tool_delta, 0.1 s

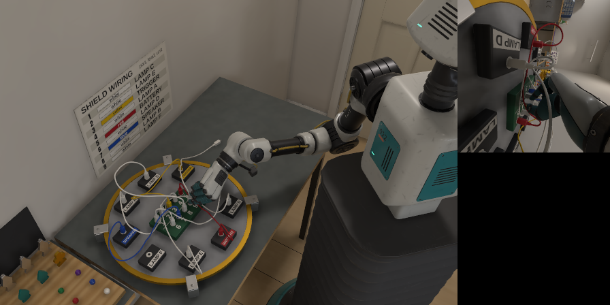R -112 1053 811, -81 59 1, -3 -1 -100, 1, tips 15 35 124, 16 56 126, 7 45 62, -10 43 56, -22 41 51. Base. Camera 1142, 0 72 69, 100 0 0

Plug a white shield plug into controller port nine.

R505498503500501500499t501518493i504480491m500500501r500500500l500500501 B500500500
